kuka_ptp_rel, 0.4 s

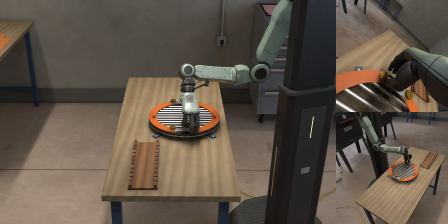R joints -77 14 83 37 -95 -84, 62 477 68, 0 0 -100, -97 25 0, 29, tips 19 32 149, 30 80 150, 8 80 150, -13 48 79. Torso joints 803. Base. Camera -1756 1200 1140, 85 -28 -45, -32 -95 0

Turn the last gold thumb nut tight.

PTP_REL {A1 -1.22, A2 -3.13, A3 4.37, A4 -0.08, A5 -0.19, A6 1.65}
